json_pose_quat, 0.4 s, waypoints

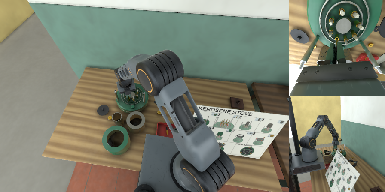R 422 348 139, -1 -1 -100, 42 -91 0, 6. Base. Head 9 58. Camera 8 178 820, 52 8 -85, 16 -99 0
{"arm": {"position": [0.422, 0.348, 0.139], "rotation": [0.003, 0.977, 0.214, -0.004], "gripper": 0.006}, "base": [0.000, 0.000, 0.000], "head": [0.160, 1.019]}

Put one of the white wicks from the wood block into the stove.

{"arm": {"position": [0.423, 0.347, 0.127], "gripper": 0.000}}
